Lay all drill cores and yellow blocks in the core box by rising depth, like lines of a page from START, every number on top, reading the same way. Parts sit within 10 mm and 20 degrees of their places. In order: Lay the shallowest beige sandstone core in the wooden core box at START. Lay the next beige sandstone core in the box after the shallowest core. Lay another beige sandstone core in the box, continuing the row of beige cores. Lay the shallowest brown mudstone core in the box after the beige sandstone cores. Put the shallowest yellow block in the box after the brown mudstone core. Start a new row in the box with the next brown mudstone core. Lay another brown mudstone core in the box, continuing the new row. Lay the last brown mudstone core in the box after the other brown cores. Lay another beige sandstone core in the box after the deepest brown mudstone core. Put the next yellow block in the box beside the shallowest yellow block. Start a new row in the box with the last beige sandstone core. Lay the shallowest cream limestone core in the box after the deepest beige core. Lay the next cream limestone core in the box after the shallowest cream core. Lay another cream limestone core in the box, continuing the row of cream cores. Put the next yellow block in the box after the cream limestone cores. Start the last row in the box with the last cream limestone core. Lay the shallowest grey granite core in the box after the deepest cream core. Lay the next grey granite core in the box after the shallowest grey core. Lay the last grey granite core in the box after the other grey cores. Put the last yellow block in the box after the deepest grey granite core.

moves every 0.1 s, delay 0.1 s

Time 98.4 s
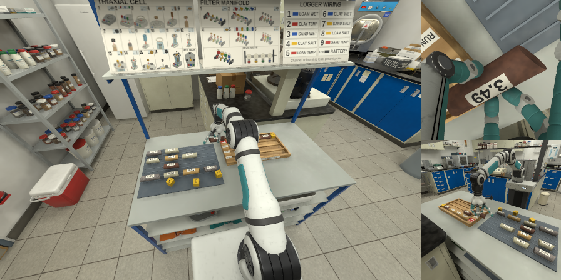C542 R519674448499600505482495598031t500473646i599468640m512518645r488518645l410471645e532580348

R562500505
R562500505i495502503m494481490r505482491
R561501505i495502502m495481490
R561501506
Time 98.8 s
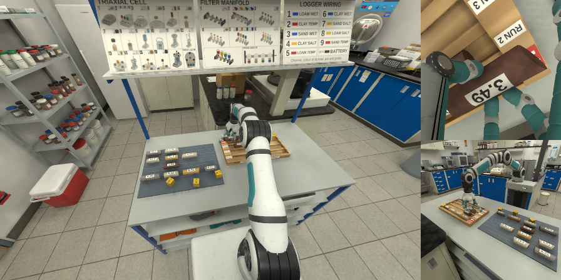C542 R546675450499600505483495598031t500473646i593470643m512518645r488518645l410471645e544582349

R561501506
R560501505
R555501504
R548503503
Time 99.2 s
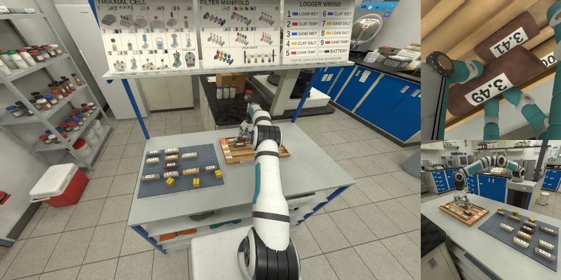C543 R572676453499600505483495598031t500473646i589471645m512518645r488518645l410471645e556591352

R535504502t500525486m496481490r504481491
R522503501
R510500500
R502498499501501500500
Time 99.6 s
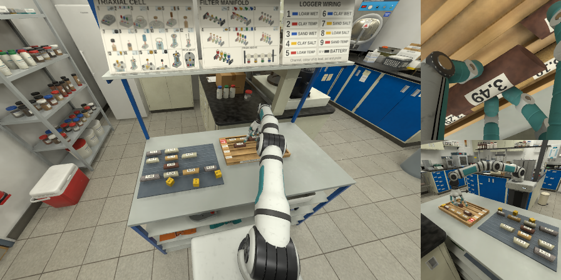C543 R588679454499600505483495598031t500473646i589471645m512518645r488518646l410471645e563602353

R499498498
hold
R499500498
R495506498499499499500m497481491r503481491
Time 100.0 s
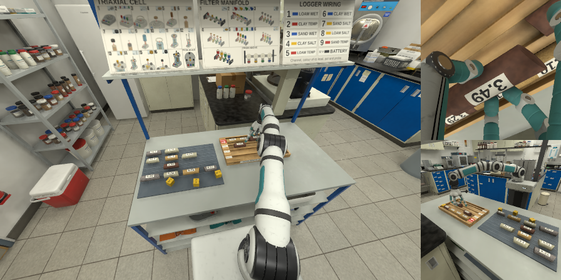C542 R589679454499600505484495599031t500473646i589471645m512518645r488518646l410471645e564602353

R492513498498499499500
R491519497
R491519497
R490517497
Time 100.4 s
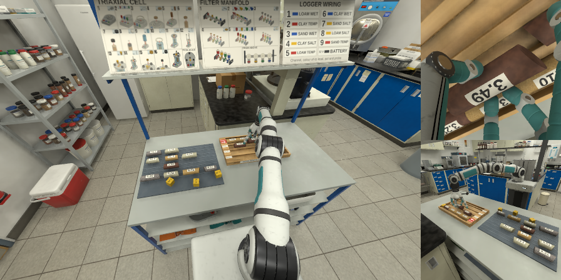C543 R587685454500600503483497598031t500473646i589471645m513518646r488518646l410471645e563604354

R489514497
R486508496r502481491
R484500496
R483497496
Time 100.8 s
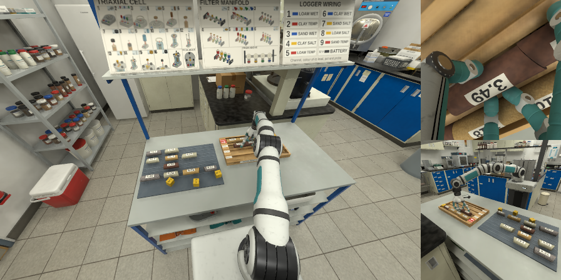C543 R582692453500600503483497599031t500473646i589471645m512518646r488518646l410471645e560603354

R483498495
R483498496m498481491r502481491
R484499496
R487499497
